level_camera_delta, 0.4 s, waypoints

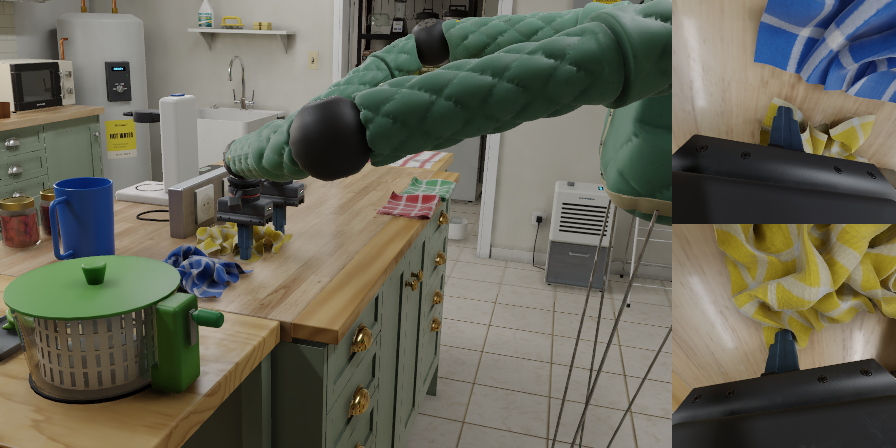R -125 472 1523, 0 100 0, -94 0 33, 0. L -185 472 1361, 0 100 0, -94 0 33, 0. Base. Camera 1400, 1 28 96, 100 -2 0

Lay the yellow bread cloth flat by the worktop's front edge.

R497502500 L497502500 B500500500
